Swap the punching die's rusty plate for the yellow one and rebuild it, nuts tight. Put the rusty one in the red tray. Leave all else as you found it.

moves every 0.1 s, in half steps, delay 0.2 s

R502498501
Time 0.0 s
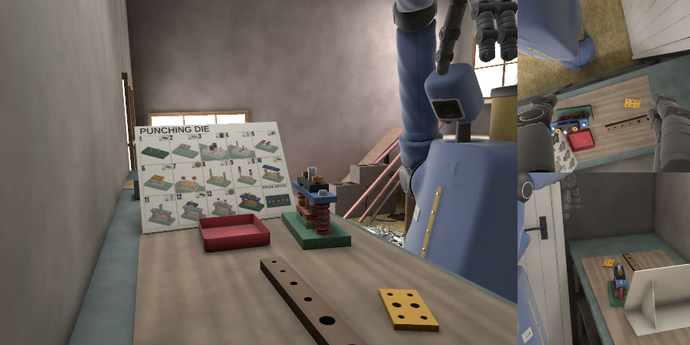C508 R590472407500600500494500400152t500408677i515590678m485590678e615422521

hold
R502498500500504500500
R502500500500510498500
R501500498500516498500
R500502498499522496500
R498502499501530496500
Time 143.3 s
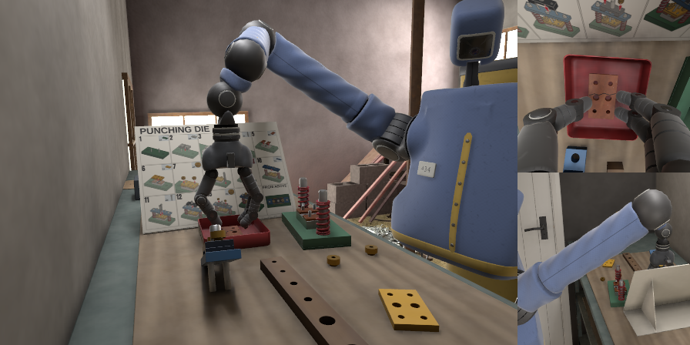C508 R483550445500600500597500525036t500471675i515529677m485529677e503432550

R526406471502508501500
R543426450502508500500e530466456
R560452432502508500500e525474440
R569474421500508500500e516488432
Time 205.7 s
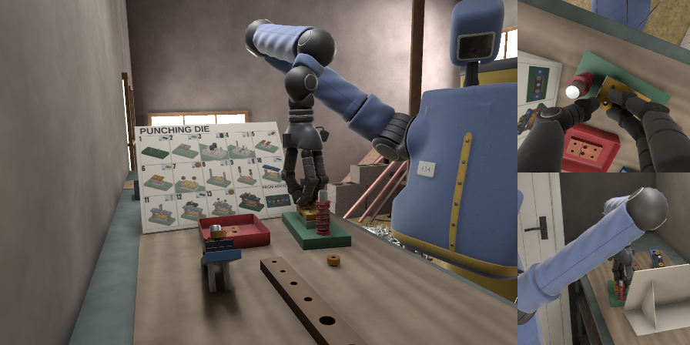C508 R525543459500600500552500414012t500482676i515517677m485515677e507428563

R501496498500424500500t500498499i500503500e507492502
R499498496500406502500i500503500m500504500
R501498496500400502500t500498501e508490498
R501498498500400500500t500498501i500502501m500503501
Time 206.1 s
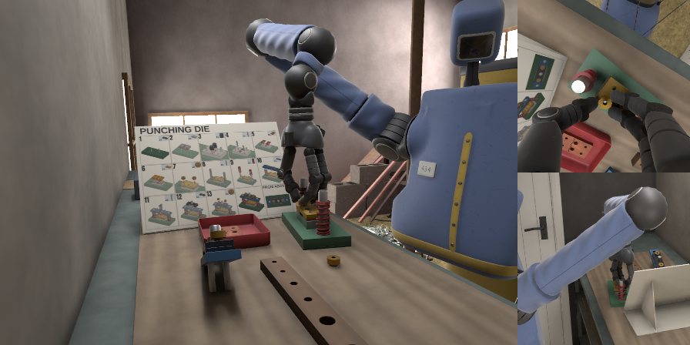C508 R525542458500600500572500431018t500479675i515520677m485519676e508427563

R501498498500400500500t500499501i500499501m500501501e509490502
R503498497500400500500t500503501i500497501m500498501
R505498495499404502500i500495500m500497501e510488498
R503502497499434502500t500504500i500495500m500496500
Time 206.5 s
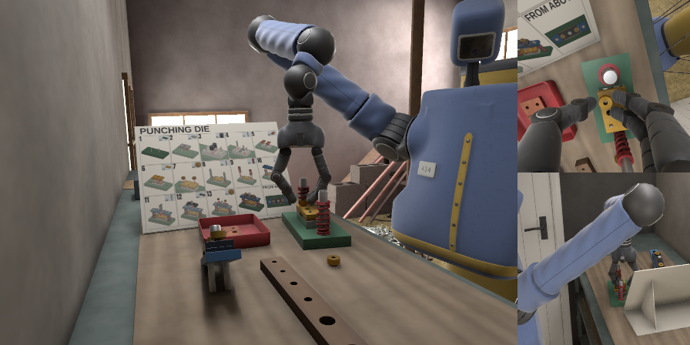C508 R524542458500600500600500497023t500477676i515522678m485522677e510425563

R502504500500474500500t500505500i500499500m500495500
R502502500500516500500t500502500m500499500
R502500500500548500500t500507497i500494497m500495498
R502500501500574500500t500514494i500487495m500489496e491512506
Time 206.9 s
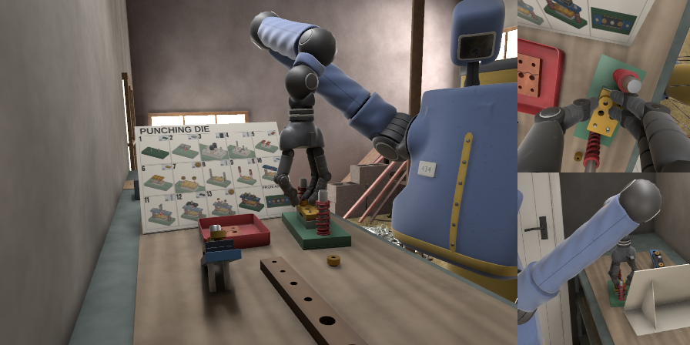C508 R525543458500600500590500543016t500480677i515519678m485518678e511423562

R502498501500592500500t500522489i500481492m500483493
R504496501500600500500t500525487i500479491m500481492e489514505
R504498501500600500500t500525487i500479491
R504496501500600500500e489514505
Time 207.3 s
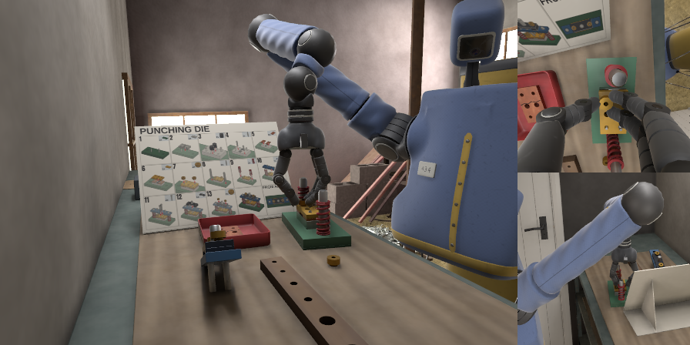C508 R525543458500600500600500496011t500483676i515517677m485516677e509425562

R504496501500598500500i500480492
R506496501500582500500t500514494i500488496m500490496e491512504
R506496499500556498500t500501500i500499500m500499500
R506494499500532500500t500499500i500502500m500501500
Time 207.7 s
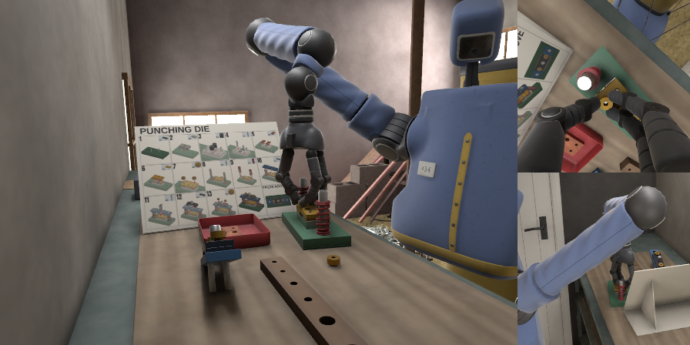C508 R525543458500600500572500431009t500483675i515516677m485515677e507428563

R504492499500514500500t500498500i500503500m500503500
R504490499500486500500t500498499i500504499m500503499
R502492500500448500500t500498499i500504500m500503500e507492502
R500496498500420500500t500498499e510488500
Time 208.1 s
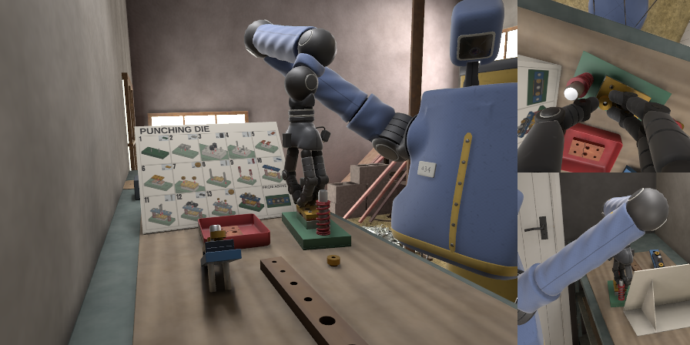C508 R525543459500600500549500413015t500480676i515518677m485517677e506429563

R501498496500406500500t500498500m500503500
R501498496500400502500t500498501i500502501m500504501e508492498
R501498498500400502500t500498501
R503498497500400500500t500502501i500497501m500498501e508490500
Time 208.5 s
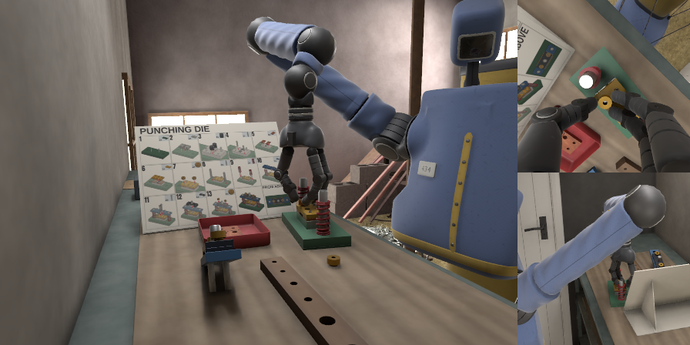C508 R525542458500600500585500448020t500478675i515522677m485520677e508427563

R503498495500400500500t500504500i500496500
R503500495498406500500t500504500i500495500m500495500e508490500
R501502498498442500500t500504500i500495500m500495500
R502504500500482502500t500501500i500499500m500499500
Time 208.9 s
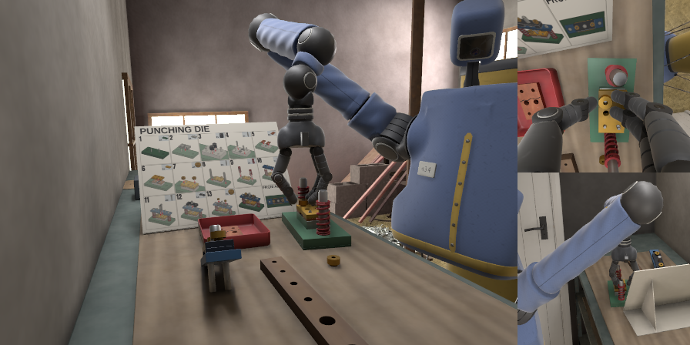C508 R525542458500600500598500518019t500478676i515520678m485520678e510424562

R502502500500522502500t500509497i500492497m500493498
R502500500500554500500t500518492i500484493m500486494
R502500501500580500500t500526487i500478491m500479491e488516509
R503498503500594500500t500524488i500479491m500482492
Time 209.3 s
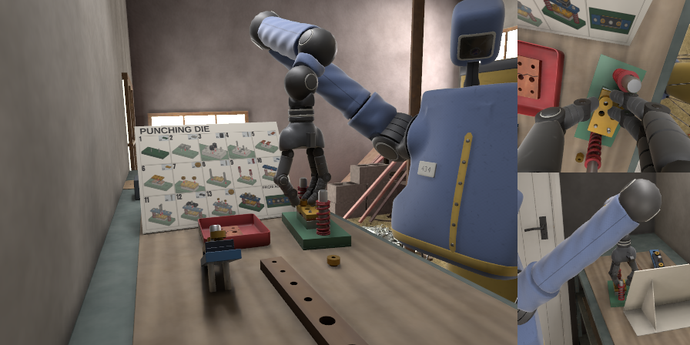C508 R525543457500600500593500537014t500481676i515519678m485517678e511423561

R505496503500598500500t500524488i500478491e489514505
R505498503500600500500
R505498503500600500500e489514505
R506496501500596500500
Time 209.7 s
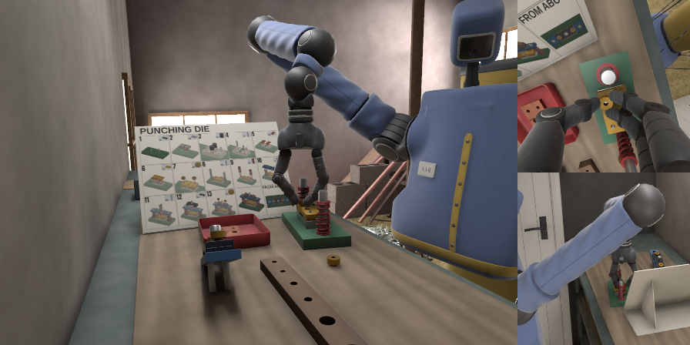C508 R525543458500600500597500474010t500483675i515517677m485514677e509426563

R506496501500570500500
R504498499500532500500i500481492
R504496499500508500500
Rm500485494
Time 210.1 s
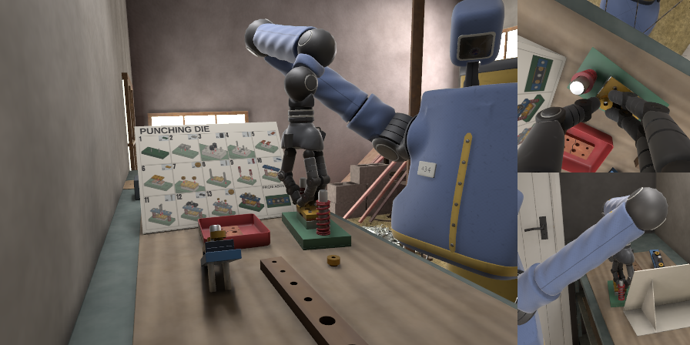C508 R525543459500600500561500421009t500483675i515517677m485513677e507429563

Rt500522489i500481492m500486494
R506496499500506500500t500511496i500491497m500493498
R506496499500518500500t500499500i500500501m500500499e500500502
R506494499500518500500t500499500i500502500m500501500
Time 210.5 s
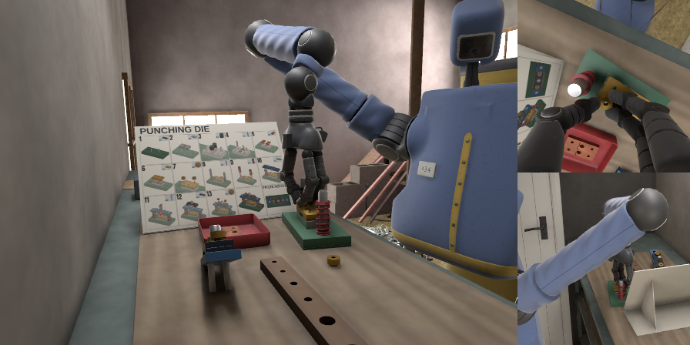C508 R525543459500600500558500419009t500483675i515517677m485513677e506429563

R504492499t500498500i500503500m500503500
R504492499500478500500t500498499i500504499m500503499
R502492500500442500500t500498499i500504499m500503499
R501496498500416500500t500498500i500503500m500503500e507490502
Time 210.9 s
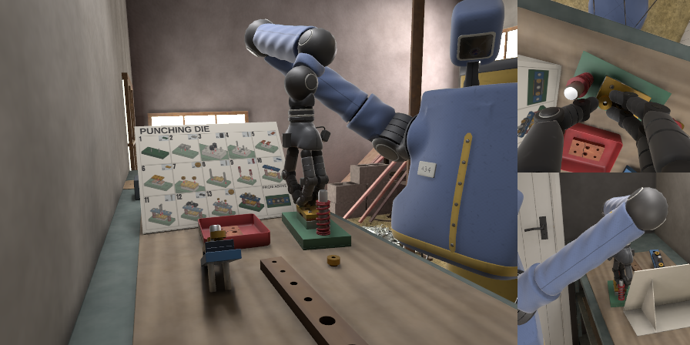C508 R525542458500600500550500413015t500480676i515519678m485516677e507428563

R501498496500404500500t500499500m500504500
R501498496500400500500t500498501m500504501e508490500
R501498498500398502500
R501498498499398502500t500503501i500496500m500498501e510490500
